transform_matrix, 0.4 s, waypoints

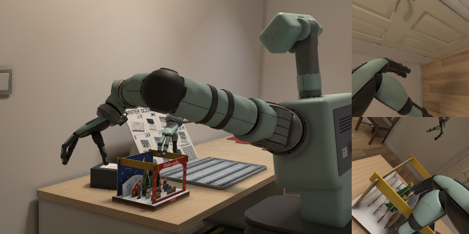R 592 -137 149, -5 11 -99, -7 99 11, 81, tips 13 -10 103, 17 86 105, 4 89 106. L 478 432 232, -23 29 -93, -73 -68 -3, 81, tips 13 10 103, 18 -89 104, 3 -90 105. Base. Camera -344 1350 508, 52 -85 -13, -85 -53 4
right matrix: -0.996 -0.072 -0.046 0.592 -0.076 0.991 0.108 -0.137 0.038 0.111 -0.993 0.149; gripper: 0.081; thumb: 0.013 -0.010 0.103; index: 0.017 0.086 0.105; middle: 0.004 0.089 0.106
left matrix: 0.642 -0.731 -0.232 0.478 -0.671 -0.682 0.291 0.432 -0.371 -0.032 -0.928 0.232; gripper: 0.081; thumb: 0.013 0.010 0.103; index: 0.018 -0.089 0.104; middle: 0.003 -0.090 0.105
base: 0.000 0.000 0.000

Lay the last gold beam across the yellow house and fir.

right matrix: -0.996 -0.072 -0.046 0.587 -0.076 0.991 0.108 -0.143 0.038 0.111 -0.993 0.199; gripper: 0.080; thumb: 0.013 -0.010 0.104; index: 0.017 0.089 0.104; middle: 0.004 0.090 0.106
left matrix: 0.642 -0.731 -0.233 0.478 -0.671 -0.682 0.292 0.432 -0.372 -0.031 -0.928 0.232; thumb: 0.013 0.011 0.103
